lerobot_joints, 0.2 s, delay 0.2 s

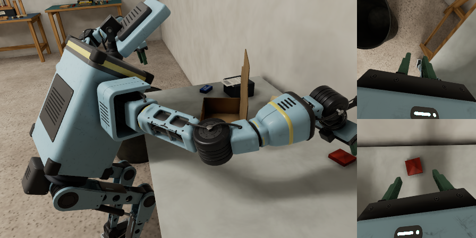R joints 119 82 -67 62 88 -71 -12, 544 -734 893, 55 -9 -83, -17 -99 0, 80. L joints 151 66 -87 126 105 -100 61, 427 290 944, 17 -1 -99, -1 -100 0, 30. Torso joints 255. Base. Camera -210 -986 1396, 47 72 -51, 81 -58 -7
{"right_j1.pos": 119.4, "right_j2.pos": 82.3, "right_j3.pos": -66.6, "right_j4.pos": 62.2, "right_j5.pos": 88.1, "right_j6.pos": -71.2, "right_j7.pos": -11.9, "right_grip.pos": 73, "left_j1.pos": 150.8, "left_j2.pos": 65.8, "left_j3.pos": -86.7, "left_j4.pos": 126.3, "left_j5.pos": 105.3, "left_j6.pos": -99.6, "left_j7.pos": 61.3, "left_grip.pos": 27, "t1.pos": 255.0, "forward.pos": 0.0, "left.pos": 0.0, "turn_left.pos": 0.0}

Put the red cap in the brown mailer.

{"right_j1.pos": 118.6, "right_j2.pos": 80.1, "right_j3.pos": -69.3, "right_j4.pos": 59.4, "right_j5.pos": 89.7, "right_j6.pos": -67.7, "right_j7.pos": -13.4, "right_grip.pos": 73, "left_j1.pos": 150.7, "left_j2.pos": 65.8, "left_j3.pos": -86.8, "left_j4.pos": 126.2, "left_j5.pos": 105.2, "left_j6.pos": -99.5, "left_j7.pos": 61.2, "left_grip.pos": 27, "t1.pos": 255.5, "forward.pos": 0.2, "left.pos": 0.0, "turn_left.pos": 0.0}
